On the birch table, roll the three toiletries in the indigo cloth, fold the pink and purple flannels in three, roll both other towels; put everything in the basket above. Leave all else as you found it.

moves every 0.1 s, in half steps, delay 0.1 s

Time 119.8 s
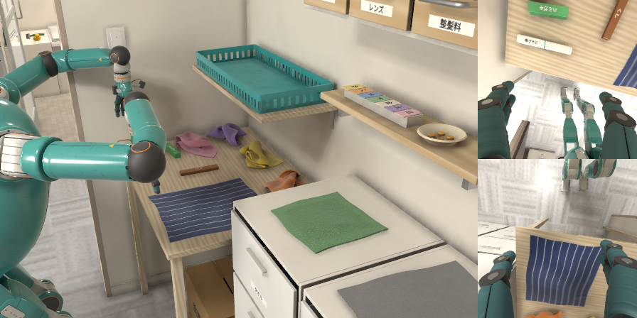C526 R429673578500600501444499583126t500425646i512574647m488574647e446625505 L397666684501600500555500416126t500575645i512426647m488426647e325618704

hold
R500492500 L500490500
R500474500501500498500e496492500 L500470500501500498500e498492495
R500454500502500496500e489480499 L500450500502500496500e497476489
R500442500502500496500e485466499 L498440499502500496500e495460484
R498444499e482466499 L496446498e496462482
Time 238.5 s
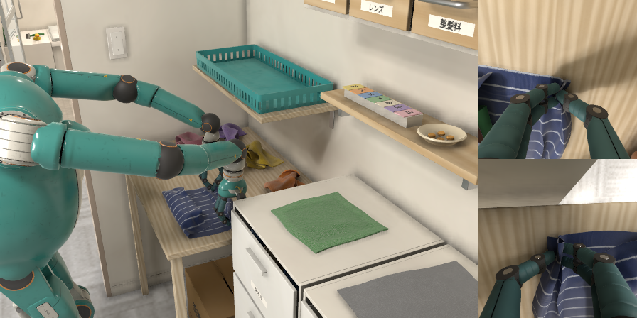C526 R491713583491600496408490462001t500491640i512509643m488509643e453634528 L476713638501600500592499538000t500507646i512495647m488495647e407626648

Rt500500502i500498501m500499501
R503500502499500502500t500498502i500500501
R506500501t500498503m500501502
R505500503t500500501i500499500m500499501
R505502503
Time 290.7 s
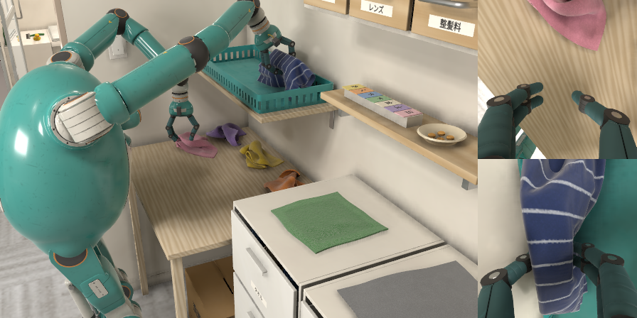C526 R537611652549585520422553468045t500463646i512525646m488525647e469582579 L446687687500600500599500488044t500531646i512470647m488470647e392583712

R489500494497500505500
R481502492496500507500
R476504489498500508500
R474506489498500508500e515492476
R476506489496500507500e509492482
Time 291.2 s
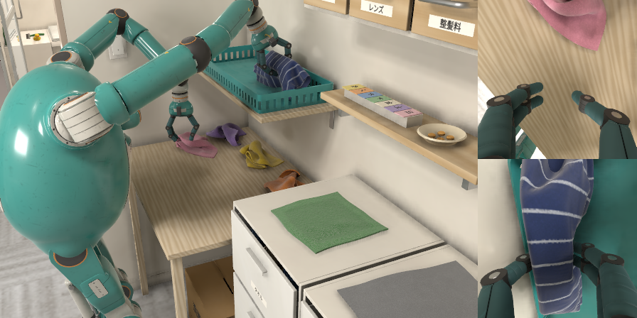C526 R532612649543588518418547466045t500463646i512525646m488525647e471581576 L446687687500600500599500488044t500531646i512470647m488470647e392583712

R477506492496500507500e505496491
R480514494496500512500e504502497
R483512493496500512500e503502499
R486518492496500512500e503508499
R485514494497500510500
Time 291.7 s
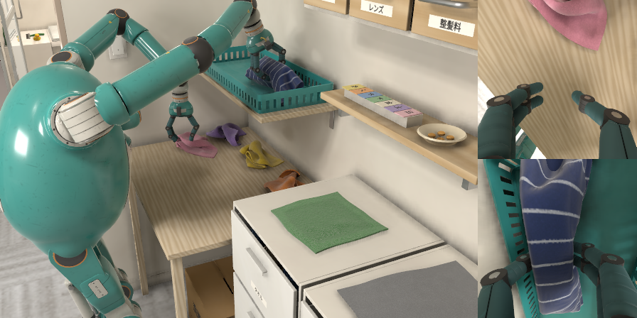C526 R526615647535592515415538465045t500462646i512525646m488525647e473582575 L446687687500600500599500488044t500531646i512470647m488470647e392583712

R485516494495500509500
R487520495495500509500
R488518496497500510500
R491516495497500510500
R491516495497500510500
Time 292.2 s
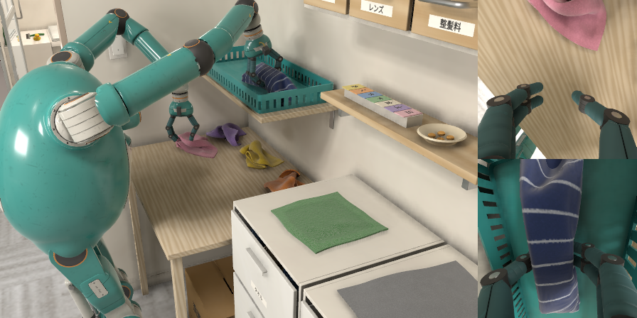C526 R523620646528595512412530464045t500462646i512525646m488525647e473584575 L446687687500600500599500488044t500531646i512470647m488470647e392583712

R490516497494500511500
R490516497494500511500
R490514497497500510500
R493514496496500512500
R496508498
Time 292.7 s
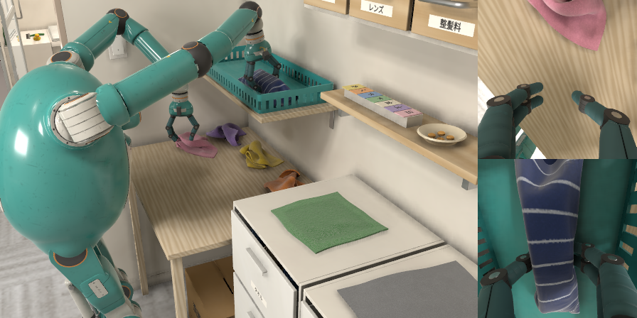C526 R520625644517598507409518463045t500462646i512525646m488525647e470586580 L446687687500600500599500488044t500531646i512470647m488470647e392583712

R497502501
hold
hold
hold
hold
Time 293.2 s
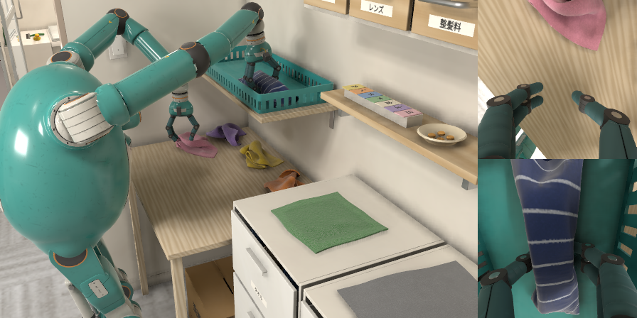C526 R520625645516598507409517462045t500462646i512525646m488525647e469586581 L446687687500600500599500488044t500531646i512470647m488470647e392583712

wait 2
R500502500499500502500i500492498
R502504501498500504500t500511498i500496499m500494498
Rt500507499i500503500m500502499
Rt500502500i500509500m500509500
Rt500501500i500510500m500510500
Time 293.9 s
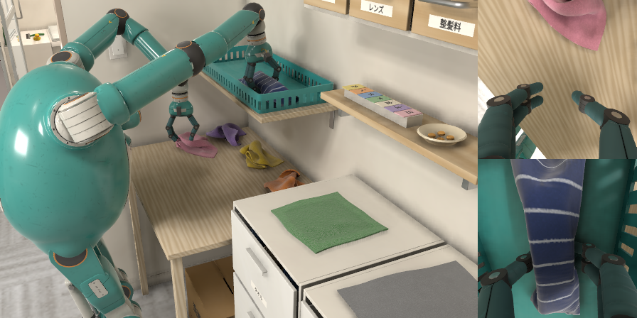C526 R520626645514599506409515462046t500464646i512527647m488527647e466587585 L446687687500600500599500488044t500531646i512470647m488470647e392583712

R503500499501500498500t500499500i500509500m500509500
Rt500497500i500506500
Rt500496500m500504500
Rt500495500i500504500m500504500
hold
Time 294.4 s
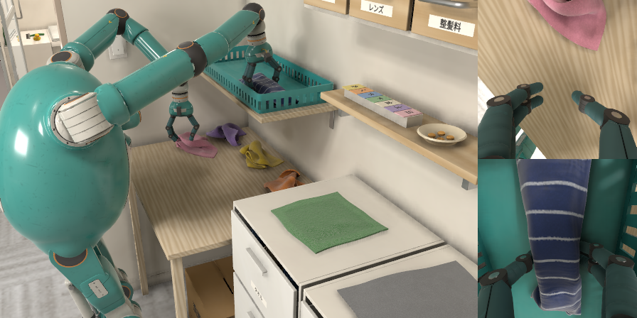C526 R520626645515599506409516462059t500461646i512538647m488538647e467587584 L446687687500600500599500488044t500531646i512470647m488470647e392583712

R500500500501500498500t500496500i500504500m500504500
Rt500496500i500504500m500504500
R501494498501500498500
R499486502502500496500t500497500i500503500m500503500
R499478502502500496500
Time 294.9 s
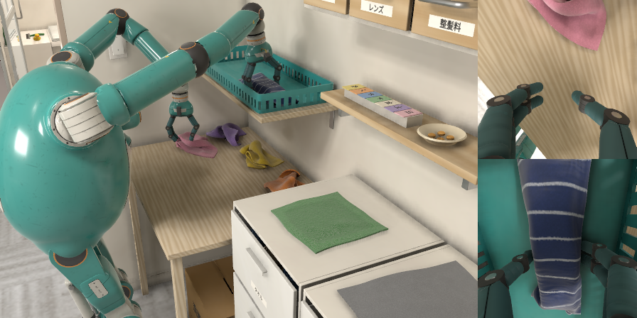C526 R520625645517598507409519462069t500456646i512542647m488543647e469586581 L446687687500600500599500488044t500531646i512470647m488470647e392583712

R500470500502500496500t500498500i500503500m500503500
R498464499501500494500i500502500m500502500
R499460497t500498500i500502500m500502500
R498458499502500496500t500498500
R496458500503500495500
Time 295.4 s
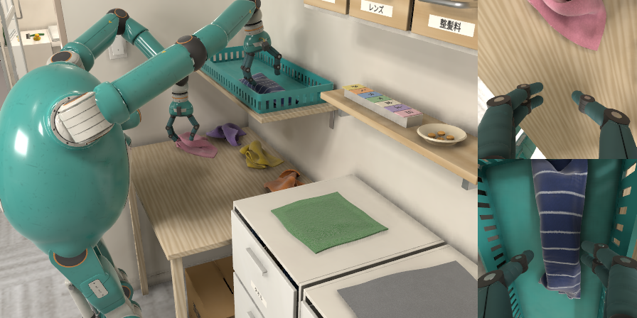C526 R520615645521597509410523463074t500454646i512545647m488545647e467581581 L446687687500600500599500488044t500531646i512470647m488470647e392583712

R493454496503500495500i500501500m500501500
R489450492504500493500
R482446491502500492500
R479448489502502492500
R480458491505500491500e511472463
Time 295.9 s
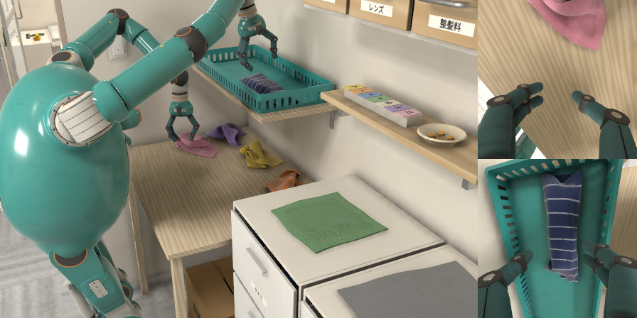C526 R516601643528595511412530464075t500453646i512546647m488546647e469574575 L446687687500600500599500488044t500531646i512470647m488470647e392583712

R487472491504500493500
R494484494502500496500
R498498499
hold
hold
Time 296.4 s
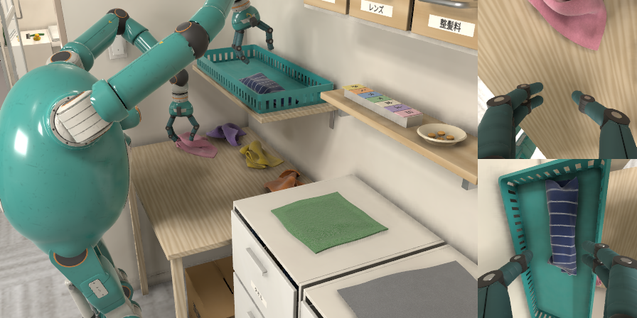C526 R515597642531594513413534464075t500453646i512546647m488546647e470571570 L446687687500600500599500488044t500531646i512470647m488470647e392583712

E501501
E511518
E528548
E547580
E560602
E561605
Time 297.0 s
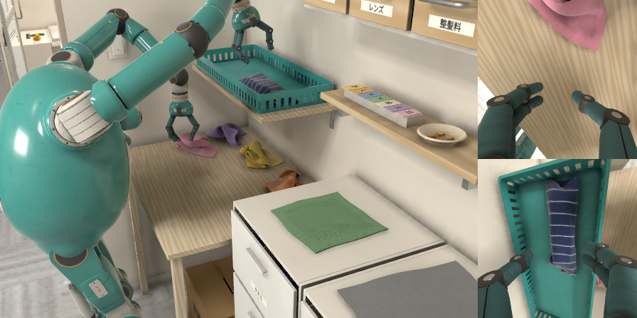C526 R515597642531594513413534464075t500453646i512546647m488546647e470571570 L446687687500600500599500488044t500531646i512470647m488470647e392583712

E551588
E532555
hold
hold
hold
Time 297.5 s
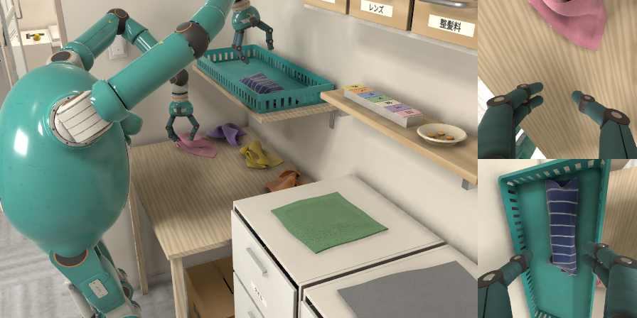C526 R515597642531594513413534464075t500453646i512546647m488546647e470571570 L446687687500600500599500488044t500531646i512470647m488470647e392583712

hold
hold
hold
R492500494500500503500t500501500i500499500m500499500 L501502501501510499500
R482500489501500507500 L504502504501520499500
R467500481500498508500t500504500i500497500m500497500 L509504508501524499500
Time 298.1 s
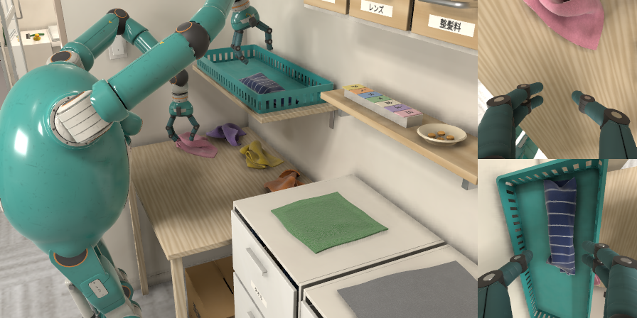C526 R513597641529595513412532464075t500453646i512545647m488545647e471571569 L447687687501600500598499480044t500531646i512470647m488470647e392583712

R456500472500498508500t500502500i500498500m500498500 L512506511503526497500
R444502464502500509500t500503500i500497500m500497500 L513508515503526497500
R436502458501500510500t500500499i500499500m500499500 L516510518500524497500
R432500457500498508500t500504500i500497500m500497500e516486443 L517510519500524497500
R432502457500498508500t500501500i500499500m500499500e509478441 L519512521503524497500
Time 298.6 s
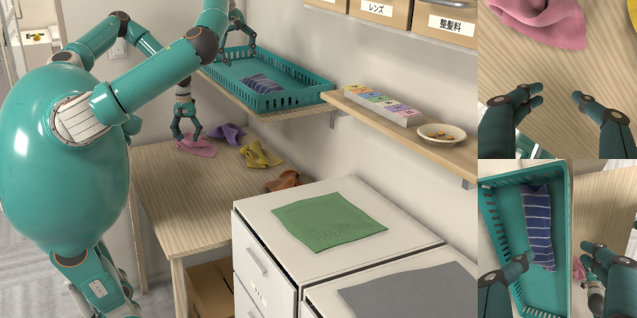C526 R497597631522596514411526463069t500456645i512543647m488543647e477571554 L451689692503600501590497457044t500531646i512470647m488470647e393586712

R436504455499500511500e507486448 L519512521503524497500
R440502457501500510500t500501500i500499500e505494455 L520510520503524497500
R451504460501498510500t500501500m500499500e502492458 L519512521503524497500
R462504464501498510500e500486457 L517514519502524496500
R474516465504500513500t500504500i500497500m500497500e508502452 L516514518501522499500
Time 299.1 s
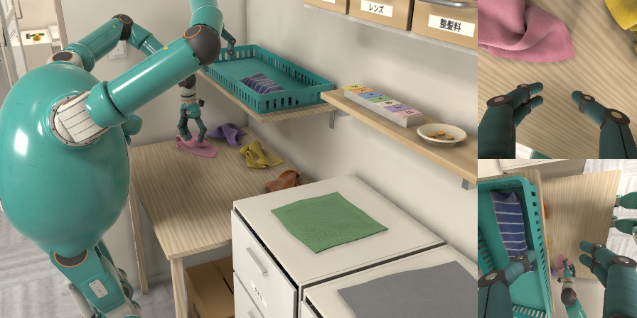C526 R482598619514598515409519463066t500458645i512541647m488542647e479567540 L456693697507600503578496437044t500531646i512470647m488470647e395589712

R482526462509498513500t500502500i500498500e516520443 L515512519503518497500
R490540458512498513500t500504500i500497500m500497500 L516510518503516497500
R493554456513498515500t500501500 L515512516503518497500
R497568455512498516500t500504500i500497500m500497500 L515516516503518497500
R500574457512498516500t500501500i500499500m500499500 L513516518503518497500
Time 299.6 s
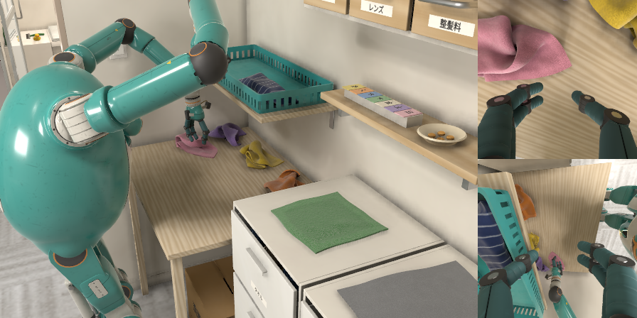C526 R478611608501597526408511463059t500462645i512538647m488538647e483578521 L461696702509600504566497425044t500531646i512470647m488470647e397593712

R501574462513498515500i500499500m500499500 L512514516503518497500
R503572465512498513500t500501500e498548432 L512514516503516497500
R506576471513498512500t500499500i500499500m500499500e494546436 L512514513503514497500
R506580473515498511500t500501500 L513516512501510499500
R507588475516498509500t500504500i500497500m500497500 L513518512501506499500
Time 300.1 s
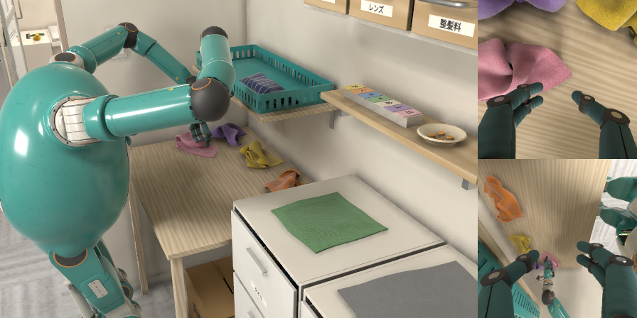C526 R479632599489592538408504462057t500463645i512537647m488537647e483592503 L464701706511599505554498416044t500531646i512470647m488470647e399597712

R509590474516500509500t500501500 L515516514501506499500
R507592475514500509500t500504500i500497500m500497500 L512514513501508499500
R505590479515500508500t500500499e481546455 L511516512501508499500
R505582482516500509500t500500499e480540459 L512514511500506500500
R505572482516500509500t500501500 L511512509500506500500
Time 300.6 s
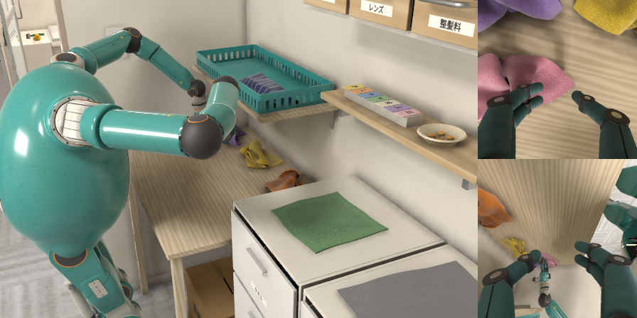C526 R481654593482584550407502462051t500466645i512534647m488534647e479604491 L467704709512599505549498413044t500531646i512470647m488470647e401600712

R505552488515500508500t500500501i500499500m500499500 L507508507501508499500
R502534493514500509500 L503506503501506499500
R502514496508500506500m500499500 L501502501
R501504499 L500502500500502500500
L500500500
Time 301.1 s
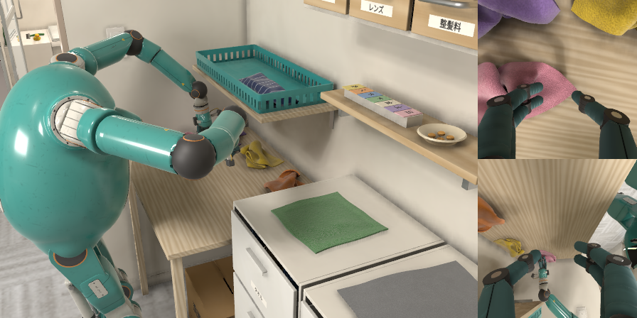C526 R482664591476577559407500462051t500466646i512534647m488534647e475612484 L469706711513599505544499410044t500531646i512470647m488470647e402602711

hold
hold
L501508501503498503500
L501518501504498507500
L500524500504500510500
L500524500505500509500
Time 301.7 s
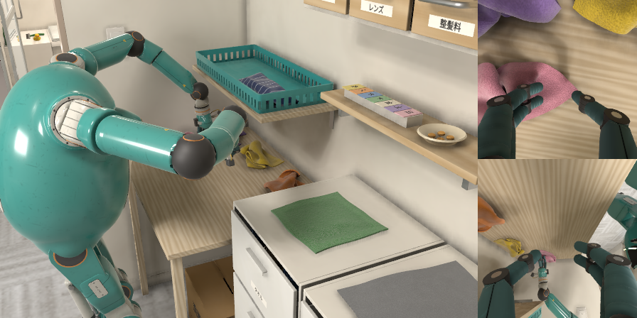C526 R482664591476577559407500462051t500466646i512534647m488534647e475612485 L469709711509599507545502411044t500531646i512470647m488470647e406605710

L501518501
L500512503
L500510500
L500508500
hold
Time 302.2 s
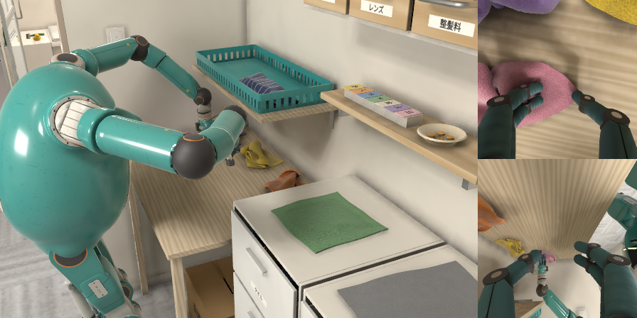C526 R481664591476577559407500462051t500466646i512534647m488534647e475612485 L469712711507599509545505411043t500531645i512470647m488470647e407607708

hold
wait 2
L500504500499500501500t500497500i500503500m500502500
L499504501t500491498i500507498m500507498
L499504501497500500500t500482495i500514497m500514497
Lt500476491i500519494m500520494
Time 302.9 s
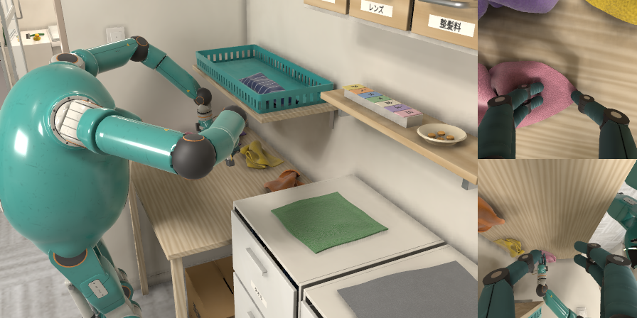C526 R481664591476577559407500462051t500466646i512534647m488534647e475612485 L469713711506600507545504411036t500526645i512474646m488473646e407608709

Lt500484495i500513497m500514497
L500500500t500494499i500507499m500507499
Lt500504503i500498502m500498502
L499500501t500512505i500491503m500492503
Lt500516506i500488504m500488504
